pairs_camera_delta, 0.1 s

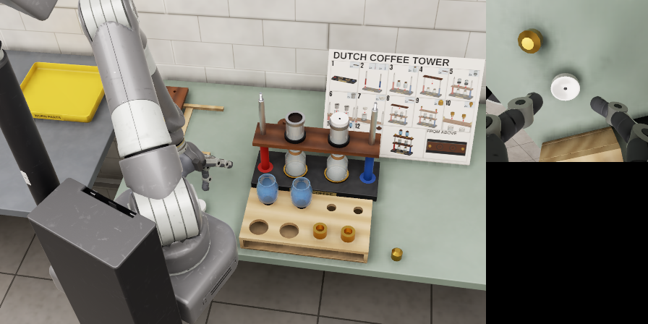R -129 90 1818, 23 71 67, 54 -66 51, 63, tips 0 -44 175, 30 124 157, 0 42 178, -30 125 157. Base. Camera 1451, -7 -67 -74

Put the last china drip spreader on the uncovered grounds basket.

position x=+0 y=+1 z=+1 rotation rx=-0.1 ry=-0.2 rz=-0.1 grip=-1 thumb thumb_x=+0 thumb_y=+2 thumb_z=+0 index index_x=+0 index_y=+0 index_z=+0 middle middle_x=+0 middle_y=-2 middle_z=+0 ring ring_x=+0 ring_y=+0 ring_z=+0 | base forward=+0 left=+0 turn_left=+0.0
